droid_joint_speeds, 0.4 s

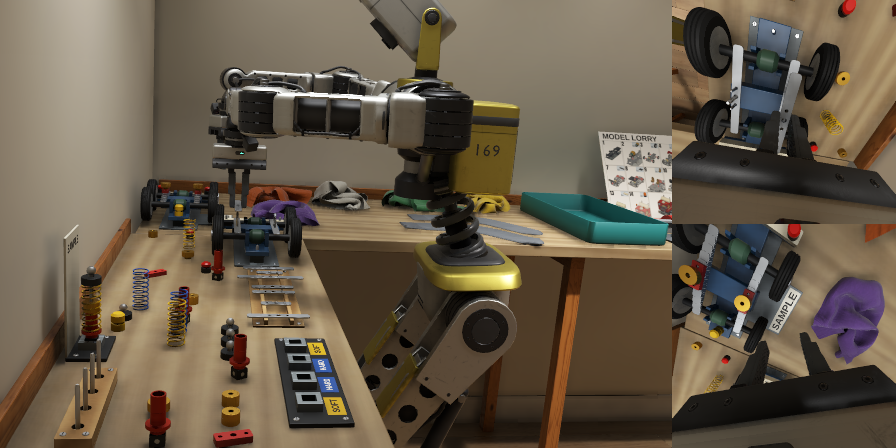R joints 112 74 -111 88 -84 90 -124, 430 -460 150, 0 0 -100, -68 -73 0, 44. L joints 89 -16 -90 67 -91 90 -2, 387 -161 110, -1 0 -100, 100 9 -1, 13. Torso joints 372. Base. Camera 291 1311 384, -8 -98 -21, -100 6 7

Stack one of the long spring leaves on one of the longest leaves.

[0.00, 0.00, 0.00, 0.00, 0.00, 0.00, 0.00, 0.60, -0.01, -0.01, -0.02, -0.01, -0.01, -0.01, 0.00, 1.00, 0.000, 0.000, 0.000, 0.000]
